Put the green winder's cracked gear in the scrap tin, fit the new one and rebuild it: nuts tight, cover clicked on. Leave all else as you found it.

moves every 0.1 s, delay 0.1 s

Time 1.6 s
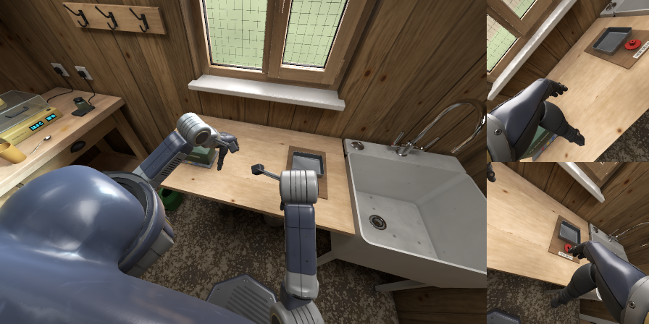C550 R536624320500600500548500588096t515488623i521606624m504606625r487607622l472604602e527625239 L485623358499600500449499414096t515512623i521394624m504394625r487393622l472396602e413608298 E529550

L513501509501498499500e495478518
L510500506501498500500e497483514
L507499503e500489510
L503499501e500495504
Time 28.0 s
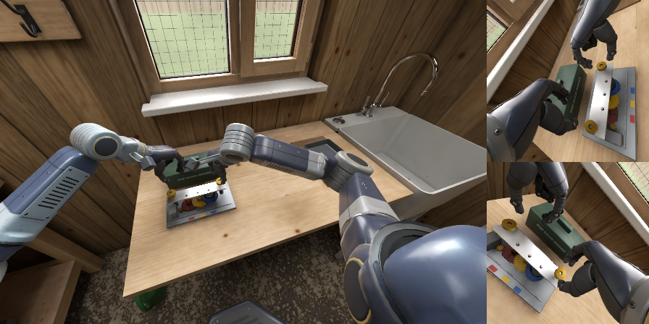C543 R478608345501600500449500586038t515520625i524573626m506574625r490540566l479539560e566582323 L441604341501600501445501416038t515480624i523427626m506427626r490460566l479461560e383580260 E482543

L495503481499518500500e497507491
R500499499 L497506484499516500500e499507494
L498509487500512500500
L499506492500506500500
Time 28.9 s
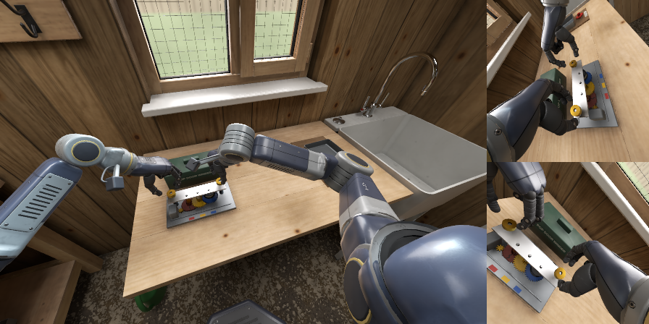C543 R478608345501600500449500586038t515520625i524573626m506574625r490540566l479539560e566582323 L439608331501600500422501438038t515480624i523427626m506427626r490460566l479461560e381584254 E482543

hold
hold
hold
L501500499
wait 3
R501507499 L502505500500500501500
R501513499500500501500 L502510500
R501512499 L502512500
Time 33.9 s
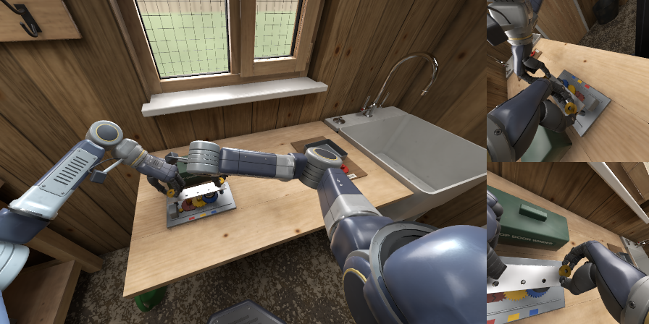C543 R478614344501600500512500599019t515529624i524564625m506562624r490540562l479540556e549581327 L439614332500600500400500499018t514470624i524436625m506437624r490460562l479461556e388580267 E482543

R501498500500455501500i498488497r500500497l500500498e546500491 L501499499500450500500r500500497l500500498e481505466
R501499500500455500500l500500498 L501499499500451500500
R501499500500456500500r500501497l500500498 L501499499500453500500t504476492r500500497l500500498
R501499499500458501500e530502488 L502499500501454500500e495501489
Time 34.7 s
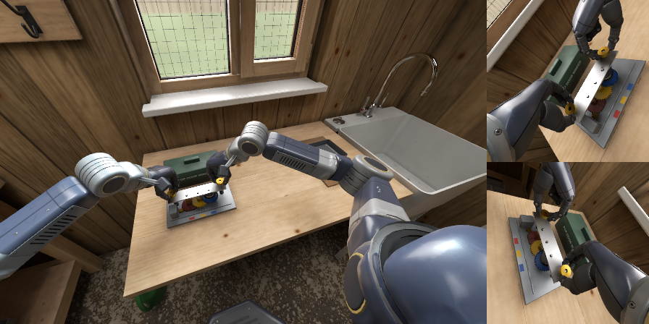C543 R478614345501600500409501541018t515530624i524565625m506562624r491541557l479541552e576582320 L439614332500600500487500401018t514470624i524437625m506438624r490460558l479460552e379581252 E482543

R501499499500454501500 L501499501499449501500r500499499l500499499
R501499499500453500500t501522492r500501499l500501499 L501499501499448501500
R501499499499456500500t501518494i499489497m500492497 L501499501500450501500t505480493i498509497m500506497e531493542
R501499499499482501500t501507498i499496499m500497499l500501500 L501498501500479501500t502492498i499503499m500502499
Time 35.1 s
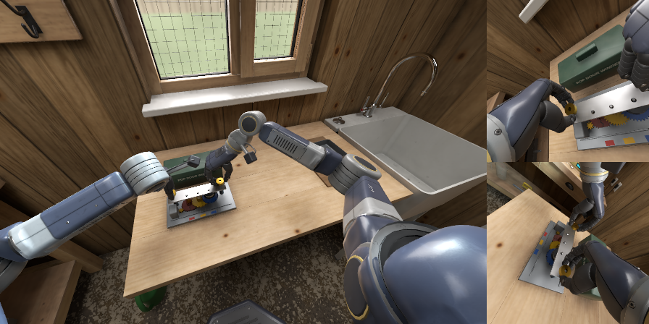C543 R478614345500600500404501473018t514530624i524565625m506563624r490542556l478541551e571583322 L439614332501600500559499419018t513471624i524437625m506438624r490459557l478459551e388580267 E482543

R501498499500514500500t501499500i500501500m500501500r500499501l500499501 L501498501500515501500t501500500i500499500m500499500r500501501l500501501e490493491
R501498498501535499500t501498500i499502500m500502500e523499492 L500498500500539500500t501501500i501497500m500498500
R501498499501545500500t501497500i500503500m500503500 L500498499499550500500t501502500i501496500m500497500
R501498499500546501500t501496500i500504500m500503500e516500493 L500498499500550500500t500503499i500495500m500496500e477503461
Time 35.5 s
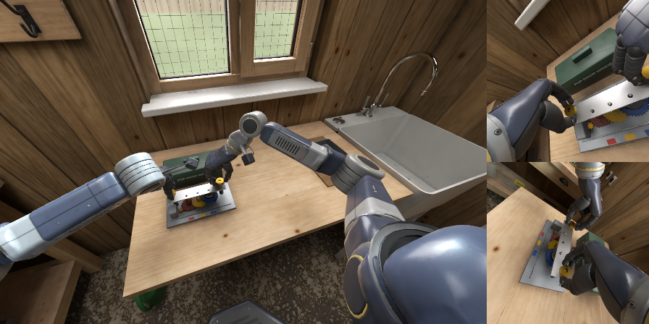C543 R478614344501600500400501498023t514528624i524567626m506566625r490541557l478541552e572582321 L439614332500600500534500406023t514474624i524435625m506436624r490460557l478460552e385576265 E482543

R500498499500543501500t500494501i500506500m500505500r500500503l500500502 L500499499500548500500t500505500i500495501m500493501r500500502l501501502e482497468
R500499499500540500500i500504500m500505500l501498503e497497502 L499499500500546500500t501504500i500496501r500499505l501501504
R500499499500539500500i500501500r500499503l501499505 L499499500500544499500r500500505l501501503
R499500499500540500500m500501500r500499506 L499500500500543499500i500498500r500501503
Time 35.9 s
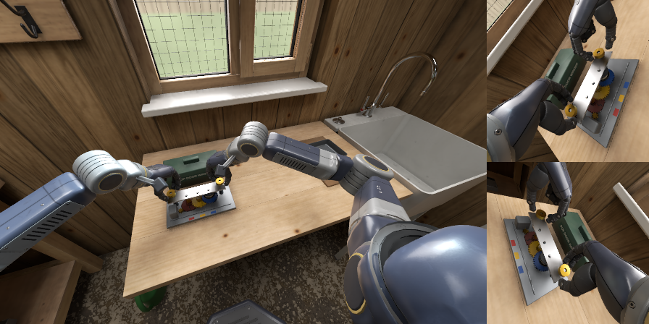C543 R479614345500600500419500559034t515523625i524573626m506571625r490541560l478539554e576582320 L439614332499600500463500407034t514478624i524430626m506429625r490460561l479461555e377576251 E482543

R500499499500540500500l500500503 L499500500500544500500t501500500r500501503l500500502
R500499499500540500500r500501503e469493513 L500499499500545500500r500500502
R500500500500542500500r500500502l500500502 L501499499500547500500r500500502
R500500500500544500500t501502500i500498500r500500501 L501500499500549500500i500501500m500501500r500499502l500500503e517496531
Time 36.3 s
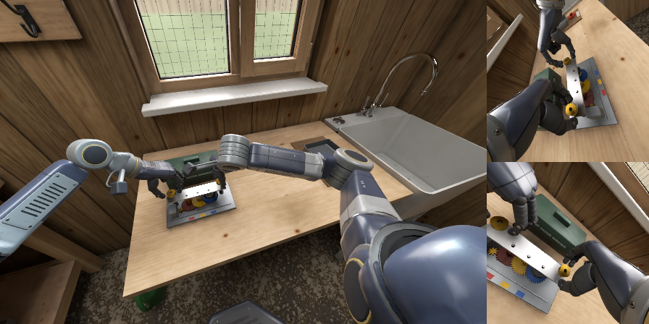C543 R478613344500600500461500592035t514522625i524572626m506572625r490540565l478539558e566580324 L439613332500600500418499443035t515478624i524428625m506428625r490461564l479461557e380579254 E482543

R500500499500537499500t501510500i500490500m500491500e460496507 L501501499500541499500t500491500i500510500m500509500
R500501498500526499500t500512500i500488500m500488500e474489506 L501501499501529500500t500489500i500512500m500512500
R501501498500515500500t500506500i500494500 L501500499501517500500t500489500i499506500
Rt500499500 Lt500502500
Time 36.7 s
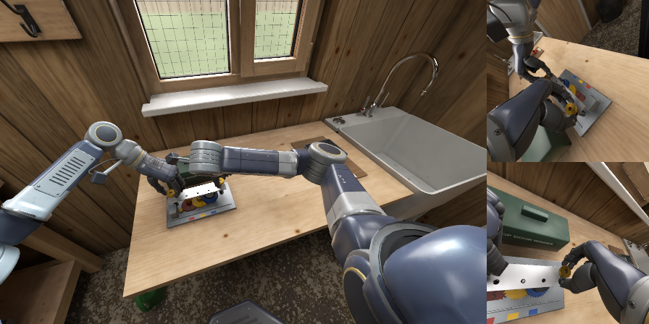C543 R478614344500600500517500599021t515527625i524563626m506564626r490540566l478539559e551577327 L439614332500600500400500504021t515473625i525436626m506437626r490460566l478461560e386577265 E482543

R501500499t501509497i499494498m500497498 Lt500494498i499505498m500502498l501500499
Rt502520494i498490497m500493496r500501498l501500498 Lt501484495i499511497m500506496r500500497l501500497
Rt503529490i498486495m500489494r500500497 Lt503474491i498514496m500510495
R501499499500486500500i498485495m500488495l501500497e516494500 L500499499500486501500t503475491i498514495r500500497
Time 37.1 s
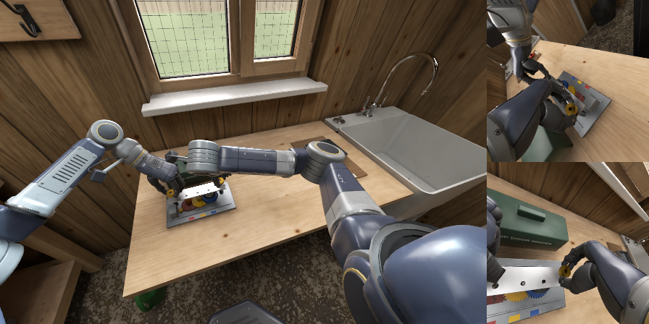C543 R478614344500600500519500598020t515528625i524563626m506563625r490540565l479539558e550577328 L439614332501600500400501506019t515472624i524437626m506438625r490460564l479461558e387577267 E482543

R501499499500464500500r500500497 L500499499500464501500t503475491i497515495m499511495r500500497l501500497
R501499499500451500500m499488495r500500497l500500498 L500499498500452500500e480505466
R501499499500448500500l500500498 L500499498500450500500r500500497
R501499499500450501500i496486495r500500497l500501498e542503485 L501499499500452500500i498515495m500511496r500500497l500500498
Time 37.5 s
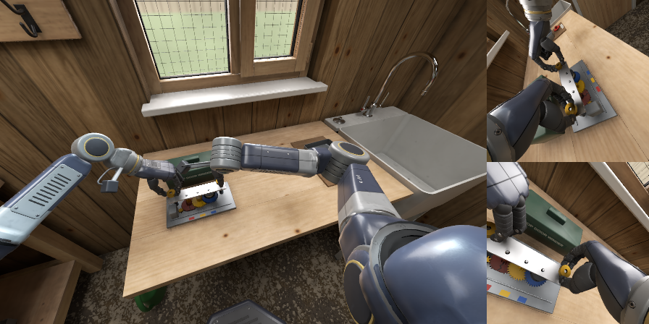C543 R478614344500600499474501597018t515529625i525562626m506563625r491540562l479539556e563576326 L439614332500600500408500462018t514471624i524437626m506438625r491460561l479461555e381579257 E482543

R501499499500452501500e534496487 L501499499500455500500e492494486
R501499499500454501500r500501497l500501498 L501499499501456500500t505476491r499499497l500500498
R501499499500456501500 L501499499500457500500
R501499499500457501500 L502499499500458500500
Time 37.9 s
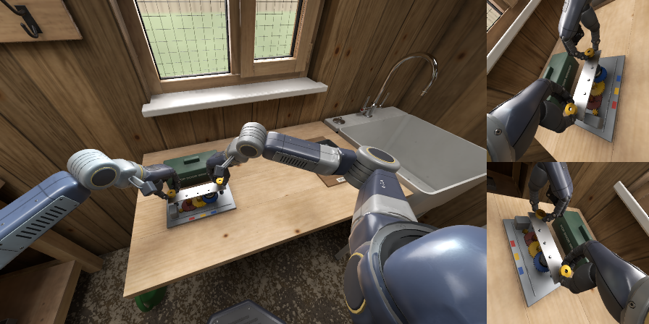C543 R478614344501600500412501547018t515530625i524563626m505563625r491540558l479540553e577576321 L439614332500600500462500407018t514471624i525437626m506439625r490460558l479461553e377577250 E482543

R502499499500456501500r499501499l500501498e490507503 L502499500500457500500r500499499l500499499
R501499499500454501500 L502499500500456500500
R501499499500452500500 L502499500500454500500
R501499499500449500500r500501499e462496514 L502499500499451500500t505474491m500509496r500499499l500499499e529498543
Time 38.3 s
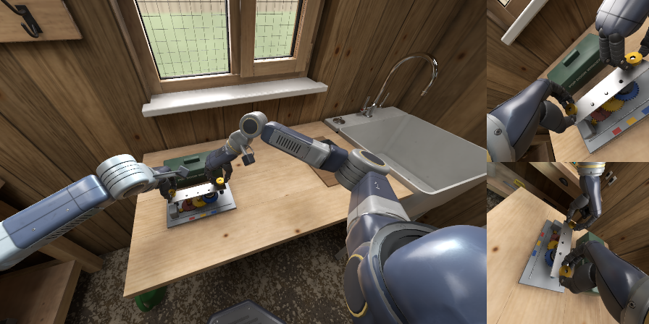C543 R478614345500600500402500480018t515530625i524563626m505563625r490541557l478541551e574579322 L439614332500600500527500404018t514472624i524438625m506439625r490459557l479460552e381574258 E482543

R501499499500461501500t501516495i499491497m500492497 L502499500499462501500t503484496i498508498m500506498
R501499499500496501500t500503500i500498500m500499500r500500501 L502498500500495501500t501497500i500501500m500501500r500501500l500500501
R502498499500527500500t500499500i500501500m500501500r500499501e521501493 L502498500500525500500t501501500i500498500m500499500r500501501l500501501e485498482
R502498499500543499500t501498500i499503500m500502500 L502498500499541500500t501501500i500497500m500497500
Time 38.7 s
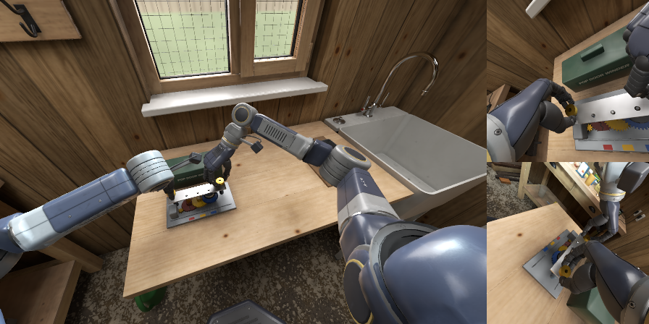C543 R478614344500600500416499446020t515529625i524563626m505564626r490542556l478542551e564578325 L439614331500600500559500419019t512473624i524438626m506439625r490458556l478459551e388574269 E482543

R501499500500549500500t501497499i499504499m500503499 L501499499499547500500t500502499i500496499m500496499
R501499500501548501500t500494499i499507499m500505499r500500501l500499501e525491491 L501499499500546500500t500505500i500492500m500493500r500500501l501500501e481497468
R501499499501545500500t500494500i500507500m500507500r500499504l500499503e516491495 L501499499501544500500t501506500m500491500r500500503l501501502
R500499499500543500500i500505500m501504500l500499503 L500499499500542499500t501503500m500493500r500501503l501501505
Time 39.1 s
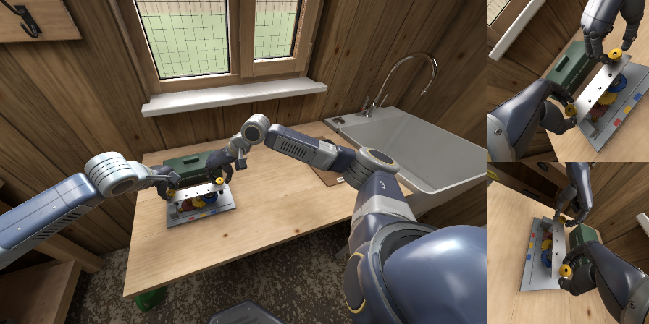C543 R479613345501600500402501521030t515524624i523569625m505569625r490541558l478541551e577577321 L439613332499600499488499401030t513477624i524432625m506433625r490459558l478460553e379573255 E482543

R499499499500543501500i500501500l501499506 L499499500500542499500t501500500m500497500r499499505
R499499499500544500500r500501504l500500504 L499500500500543500500t501499500r500500505
R500499499500546500500r500500504l500500503 L500500500500544500500r500500504l500500502
R500500500500547500500r500500504l500500502e465494514 L501500499500545500500i499500500r500501503l500500502e510506519
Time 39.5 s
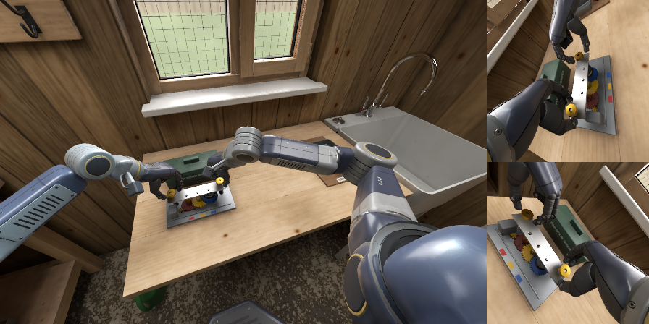C543 R478613344500600500436501577036t515521625i523572625m506572625r490541563l478540557e575574322 L439613332499600499430499428035t515479624i524429626m506428625r490459563l479461557e377576251 E482543

R500500500500548500500t500501500 L501500499501547500500
R501499499500548500500t500504500i500497500m500497500l501499502e452497512 L501500499501547500500t500497500i500504500m500503500
R501500499500539500500t500512500i500488500m500488500 L501500499500537500500t500488500i500512500m500511500l500500501
R500501499500526499500t500512500m500488500e471496504 L501500499500525500500m500512500
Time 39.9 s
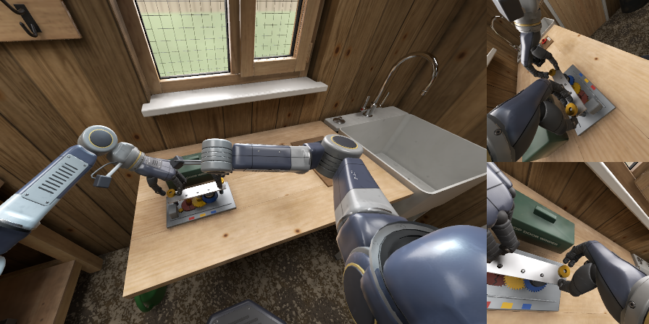C543 R479613344499600500502500600032t515523625i523571625m506571625r490540566l479539559e558571328 L439613332500600500401500489032t515477624i524431626m506429625r490460566l479461559e384577262 E482543

R501501498500513499500t500505499i500498499m500498499 L501500499500513500500t500491500i500507500m500505500
R501501499t502513496i499498498m500499498r500500498l500500498 Lt500498499
Rt503522492i498493497m499494496r500500497 Lt501489497i499508497m500503498r500500499l501500499
R501500500t503523492i498490497m499491496l501500497 L501501499t502480493i498512496m500509496r500500497l501500497
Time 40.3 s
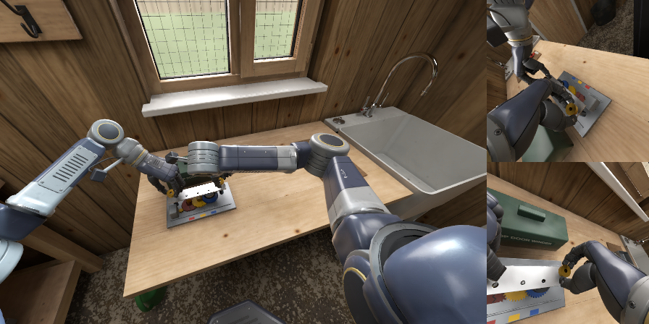C543 R478614344500600500519500598021t514529624i523565625m507565625r490540565l479539559e551571329 L439614332500600500400500506022t515473625i525436627m506436626r490460566l478461560e387576267 E482543

R501500501500498500500t504524492i499487497m499489496r500500497l501501497 L500501499500497500500t503473490i497515494m500512495
R501499501500481500500i499487496r500500497e521496498 L500500499500479500500r500500497e488501484
R501499501500460500500l500500498 L501500499500459501500t504474491i497515495r500500497l501499497
R501499500500451500500t503525491m500493497r500500497l500500498e550498490 L501500499500451501500i497516495
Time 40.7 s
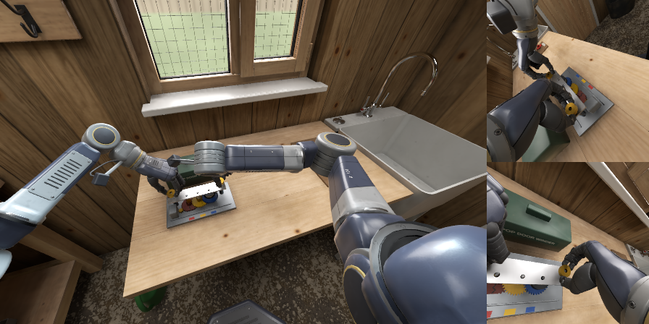C543 R479614344500600500498500600018t515529624i524564625m505562624r490540561l479540555e554570328 L439614332500600500401500483018t514471624i524437626m506438625r490460562l479461557e385577264 E482543

R500499499500451500500l500500498 L501500499500450500500r500500497
R500499499500454501500t502521493i498490497m500494498r500501497l500501498e537502486 L501499499501453499500i497515495r500499497l500500498
R500499499500457501500t502523492i498488496m500492497l500501498e530497487 L502500499501456500500e493492488
R500499499500458501500 L502500499500457500500t506473490r500499498l500500498
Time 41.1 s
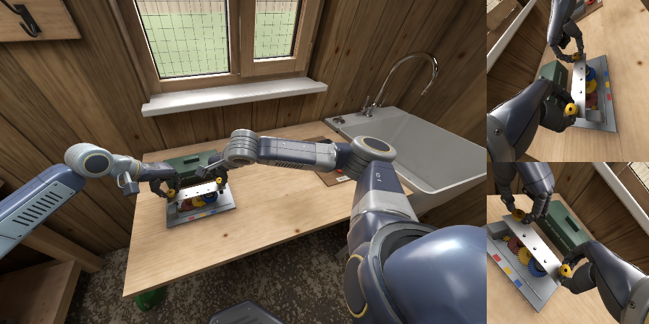C543 R479614345501600500433501574018t515530624i524565625m505563624r490541558l479540553e573570323 L439614332500600499438499422018t513471624i524438626m506439624r490460559l479460553e377576251 E482543

R500499499500459501500t502522492r499501498 L502500499500457500500
R500499498500459501500m500492497l500501499 L502500499501457500500
R501500498500457500500t502523492i498487496 L502500500501456500500t507474491r500499499l500499499
R501500498500455500500t502520493i498488496m500493497r500502499e482510506 L503500500500454500500e519495537
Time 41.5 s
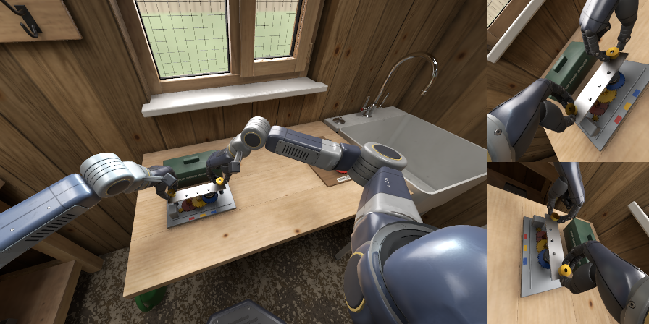C543 R479614345500600500402500520018t515531624i524565625m505563624r490542556l478541551e579573321 L439614332500600500499500400018t513471624i524438626m506439624r490459558l479460552e378572253 E482543

R501499498500453500500t502522492i498487496m500491497 L503500500500452501500
R501499498500451500500 L503500501500449501500t508473490r499499499l500499499e532497545
R501499497500465500500t501513496i499493498m500495498 L503499501500464501500t505485496i499508498m499505498r500499499
R501499497500498500500t500501500i500499500m500499500r500499500 L503499501500499501500t501498500i500501500m500501500r500501500l500501500
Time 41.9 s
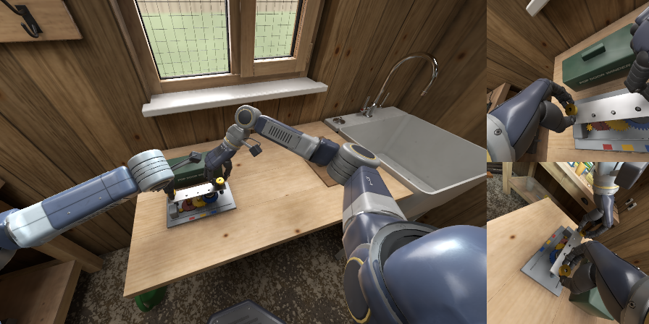C543 R478614345500600500409500458018t514531624i523565625m505563625r490543556l478542551e568576325 L439614332501600500560499420018t512472624i524438626m506439624r490458557l478459551e388571270 E482543

R502499497500527499500t500499500i500502500m500502500e522498493 L502498501500528500500t500501500i500498500m500499500r500501501l500501501
R502498498500542499500t501498500i500503500m500503500 L502498500500543500500t501502500i500496500m501497500
R502498498500546500500t502497500i500504500m500503500 L501499499500547500500t500502500i500495500m500496500e475502462
R501499499501544500500t501494500i500506500m500504499r500499502l500499501 L500499499501545500500t501505500i500492500m500493500r500500502l501500501e480495466
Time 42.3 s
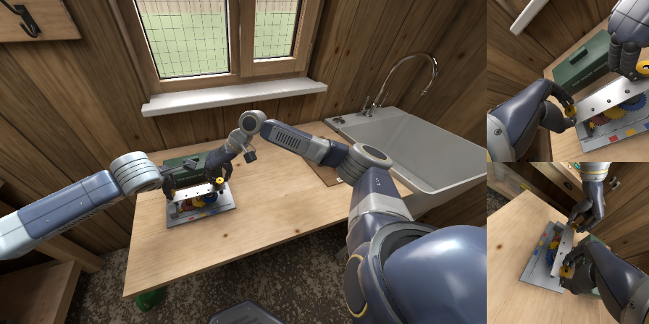C543 R478613344500600499400500492024t514528624i523568625m505567625r490542556l478542551e573575323 L439614332500600499527499404024t513475625i524436626m506436625r490459557l478459552e383571263 E482543

R501499499501541500500i500506500m501505500r500499504l500498504e510487497 L500498499501543500500i500493500m500492500l501501504
R501499499500540500500i500503500r500497505l500499503 L500499500500542499500t502503499m500494500r500501506l501501503
R500499499500541500500t501498500i500499500r500499506l501499505 L499499500500541499500t502500500
R499500499500541500500i500498500 L499500499500541500500r500500503l501501503
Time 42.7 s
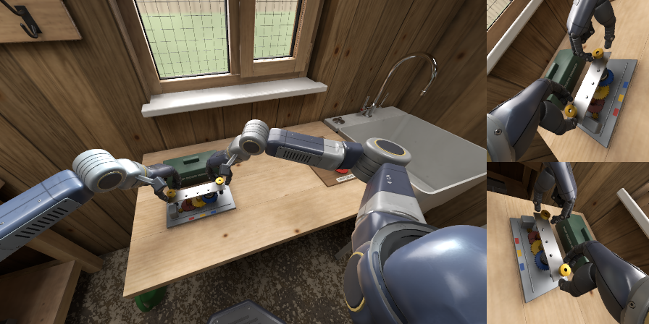C543 R479613345500600500415500553035t514523624i523573625m506572625r490540560l478540554e579570321 L439613332500600499462499407036t514479624i524428626m506428625r490460561l479460555e376571251 E482543

R499500499500542501500r500501503l500500503 L500499499501543500500r500500502
R500499499500543500500r500500502l500500502 L501499499500545500500r500500502e510509518
R501499500500545500500r500500502l500500502 L500500499500547500500r500500502l500500502
R501500500500547500500m500499500r500500502l501499502e452497512 L501500499500549500500t500498500i500503500r500500502l500500502
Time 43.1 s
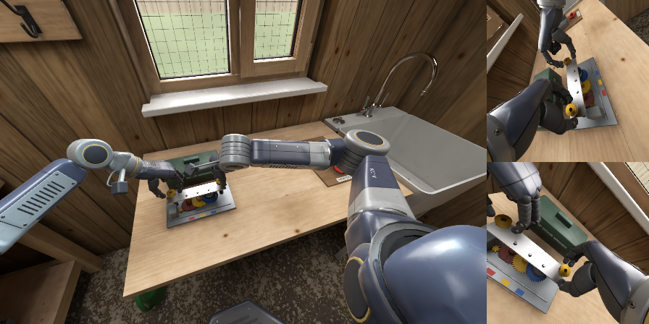C543 R478613344500600500457500590035t515522624i523571625m506572625r490540564l478540558e569567325 L439613332500600499418499443035t515478625i524428626m506428625r490460564l479461557e379576254 E482543

R500501499500540499500t500509500i500492500m500491500 L501501499500542500500t500490500i500511500m500508501
R500501499500528499500t500511500i500489500m500488500 L501501499501529500500t500488500i500512500m500511501
R501501498500516500500t500509500i500492500m500492500 L501501499501516500500t500494499i500507499m500511500
R501500499500506500500t501505498i500499499m500499499r500500499l500500499 L501500499500506500500t500500499i499502499
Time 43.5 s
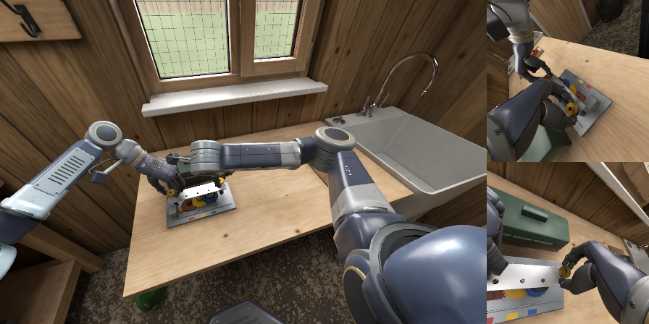C543 R478614344500600500516500599021t515528625i524564626m506563626r490540566l479539560e553567329 L439614332500600500400500503022t515472625i525436627m506436626r490460566l479461559e386576265 E482543

Rt502514495i499495497m500497497r500500497l500500498 Lt500491497i499507498m500503498
Rt503523491i498490496m499492495l501500497 Lt501480495i498511497m500506497r500500497l500499498
Rr500500497 Lt502471490i498515495m499510495l501500497
R501499500500486500500t503523493i499489497m499491497r500500497l501500497e514495499 L500500499500486500500t503471490i497515495m499511495r500500497e492499489
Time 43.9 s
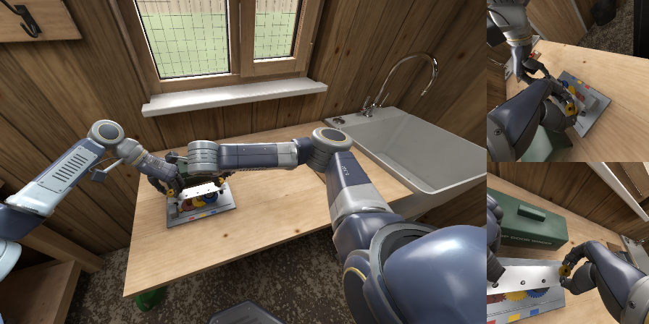C543 R478614344500600500519500598019t514530623i523564625m506563624r490540563l479539557e551567329 L439614332500600500400500506020t515472625i524437626m506437625r490460565l479461558e387576267 E482543

R501499500500464500500i499488497r500500497 L501500500500464501500r500500497l501499497
R501499500500452500500r500500497l500500498e549498490 L501500499500452501500i497516495r500500497l500500497e479502466
R501499500500451500500t503522492r500500497l500500498 L501500499501451500500t504480494i498512496m500507497r500500497
R501500499500453501500e540501486 L501500499501454500500t505478493i498513496m500507497r500500497l500500498
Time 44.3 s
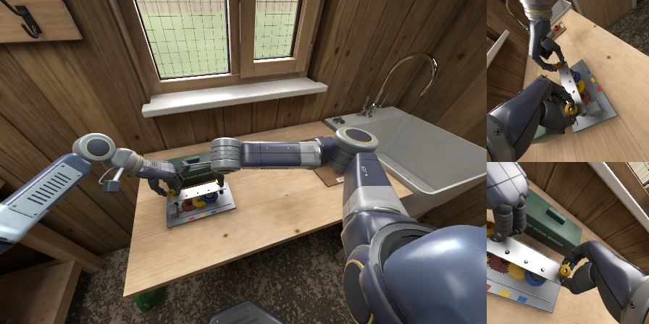C543 R478614345501600500466501594018t515530624i524565625m505562624r491540560l479539555e564566327 L439614332499600500412499453018t513471624i524437626m506438625r491460561l479461554e381576258 E482543

R500500499500456501500i498487496r500501498l500501498e534498487 L501500499500457499500t506475491i497514495m500509496l500499498
R501499499500458501500 L502499500500458499500t506472490i497515495m500510496r500499497e497489496
R501500499500459501500 L502500500500459500500
R500500498500460501500r499501498l500501499 L502499500500460500500m500509496l500499499
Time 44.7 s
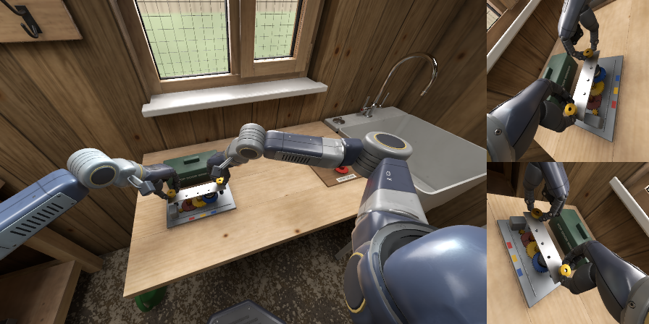C543 R479614345501600500415501553018t515531624i524565625m505562624r491541558l479540552e578566322 L439614332500600500460500409018t513471624i524438626m506439625r491459558l479460552e376572250 E482543

R501500498500460500500 L502500500500460501500r499499499
R501500498500458500500 L502500500500458501500
R501500498500456500500e478512508 L502499500500456500500e520494536
R501500498500453500500r500502499l500501499 L502500501500453500500t507472490r500498499l500499499
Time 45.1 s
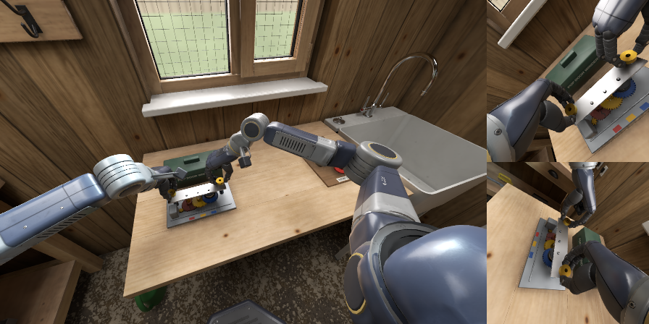C543 R479614345500600500400500493018t515531624i524565625m505562624r490541556l478541552e577573322 L439614332501600500521500402018t512472624i524438626m506439625r490458557l478459551e380570257 E482543

R501500498500449500500t503520493r500501500e459500514 L502500501500449501500t508473491i497514495r500499499e534499546
R501499498t501510497i499494498m500496498 L502499501t504487497i499506498m500504498
R502499498500506499500t501500500i500501500m500501500r500499500l500499501 L502499501500506501500t501500500i500499500m500499500r500501501l500501501
R502499498500532499500t500499500i500502500m500502500r500499500 L502498501500532500500t501501500i500498500m500498500r500501501e482499477
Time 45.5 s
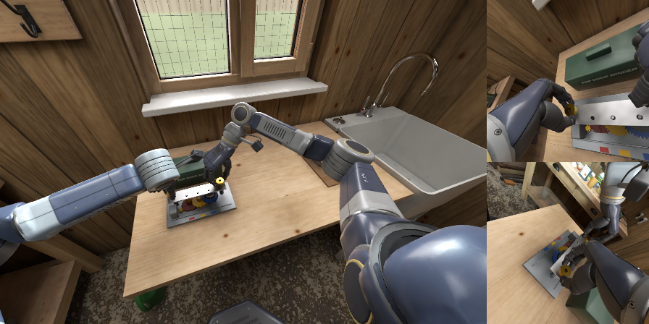C543 R478614345499600500416499446019t514530624i524565625m505562624r490542556l478542551e564574326 L439614331501600500566500424019t511473625i524439626m506438625r490458556l478458551e390568271 E482543

R502498498500544499500t501498500i500503500m500502500 L502498500499544501500t501502499i500496500m500497500
R502498498500547500500t501497500i500504500m500503500e530488490 L501499499500547501500t500502499i500496500m500496500e477501463
R501499499501544500500t501494500i500506500m500505500r500499502l501500502 L500499499500544500500t501506500i500491500m500492500r500501502l501500502e481498467
R501499500501542500500i500504500m501505499r500499504e512482496 L499499499500541500500l501500503e487497475
